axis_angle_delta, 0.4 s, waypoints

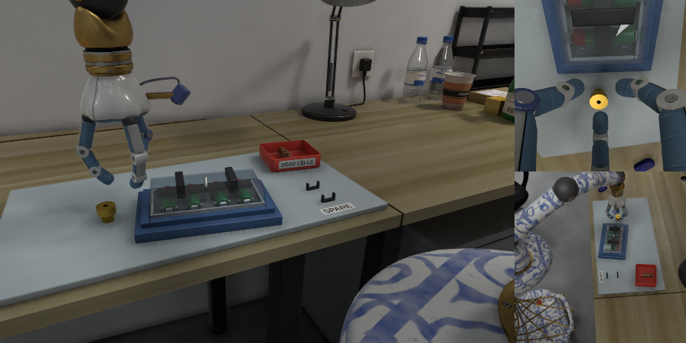R 607 120 92, -1 -1 -100, -53 85 0, 39, tips 0 -27 146, 23 13 147, -24 14 147. Base. Camera 92 300 326, 69 -59 -41, -64 -76 1

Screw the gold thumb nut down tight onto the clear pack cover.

position: 2.0 3.4 -1.2; rotation: -0.03 -0.29 -0.96 2.6; gripper: 3.8; thumb: 0.0 0.1 0.0; index: 0.0 0.1 0.0; middle: 0.0 0.0 0.0
base: 0.0 0.0 0.0
